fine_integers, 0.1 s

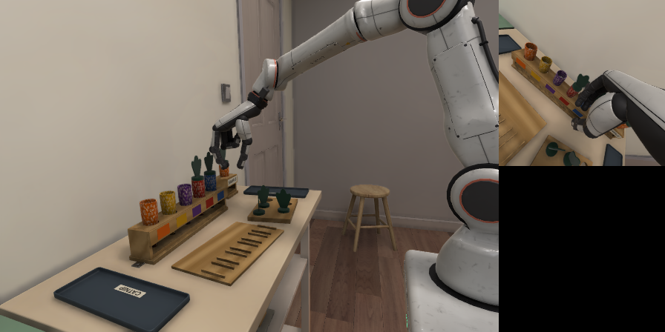R 667 -138 946, 1 1 -100, 97 25 1, 28, tips 22 42 177, 33 91 178, 9 91 178, -14 57 94, -30 55 85. Base. Camera 227 621 1103, 44 -88 -19, -90 -44 -4
66682,-13814,94564,19221,24796,158,2827,2158,4167,17672,3333,9129,17799,950,9119,17820,-1415,5743,9365,-3049,5536,8479,0,0,0

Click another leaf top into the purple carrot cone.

63175,-15608,91572,18139,25709,76,2787,2119,4204,17595,3332,9147,17804,947,9112,17823,-1425,5741,9388,-3014,5544,8495,1,4,0
